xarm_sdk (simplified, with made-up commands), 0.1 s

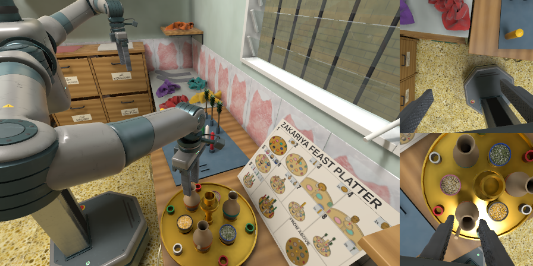R 402 -550 119, 0 0 -100, -81 -58 0, 47. L 415 195 325, 0 0 -100, 0 -100 0, 128. Base. Camera 204 -938 633, 42 70 -57, 86 -51 0
right.set_servo_cartesian([401.7, -549.9, 119.4, -179.9, 0.1, -54.5])
right.set_gripper_position(311)
left.set_servo_cartesian([415.5, 195.1, 325.4, -179.9, 0.1, 0.1])
left.set_gripper_position(850)
base.move(0.0, 0.0, 0.0)

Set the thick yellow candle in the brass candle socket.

right.set_servo_cartesian([407.6, -520.1, 165.8, -179.9, 0.2, -54.7])
left.set_servo_cartesian([415.1, 195.2, 325.6, -180.0, 0.1, 0.1])
base.move(0.2, 0.1, 0.0)
